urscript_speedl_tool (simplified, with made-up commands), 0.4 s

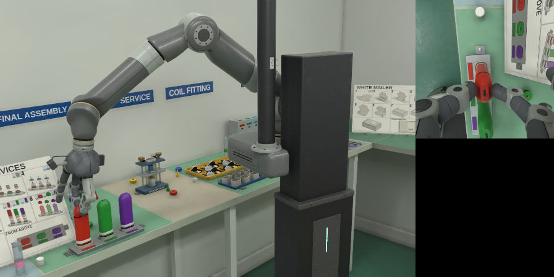R -389 499 1213, -13 99 -3, -61 -6 79, 17, tips 0 -22 175, 30 94 176, 0 18 177, -30 95 177. Base. Camera 1434, -1 24 97, 100 3 0

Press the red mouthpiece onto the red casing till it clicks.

speedl(in_tool([-0.004, -0.001, 0.014, 0.00, 0.00, 0.00]), a=5)
rq_move(251)
set_thumb([0.000, 0.000, 0.000])
set_index([0.000, 0.000, 0.000])
set_middle([0.000, 0.000, 0.000])
set_ring([0.000, 0.000, 0.000])
set_base([0.000, 0.000, 0.000])
